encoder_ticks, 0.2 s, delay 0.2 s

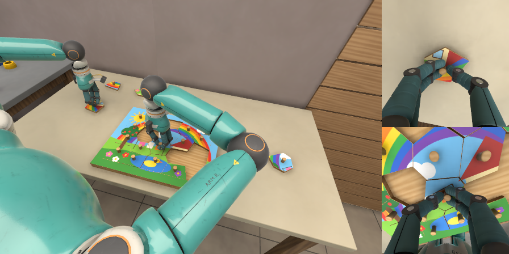R joints 120 43 -66 109 -86 99 2, 439 -7 798, 0 -1 -100, 1 -100 1, 2, tips 0 -11 145, 12 8 147, -12 8 147. L joints 110 107 -76 116 -78 83 -107, 449 392 787, 0 0 -100, -78 -62 0, 3, tips 0 10 145, 12 -8 146, -12 -12 147. Torso joints 275. Base. Camera 124 -325 1325, 61 37 -70, 57 -82 6
3412,2543,1297,3293,1073,3170,2072,2,0,-11,145,12,8,147,-12,8,147,3304,3270,1183,3369,1165,2989,835,3,0,10,145,12,-8,146,-12,-12,147,275,0,0,2048

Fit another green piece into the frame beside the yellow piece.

3412,2544,1298,3296,1074,3170,2073,30,0,-25,145,12,23,146,-12,23,147,3331,3262,1218,3362,1186,3049,872,0,0,8,145,12,-8,147,-12,-11,146,275,0,0,2048
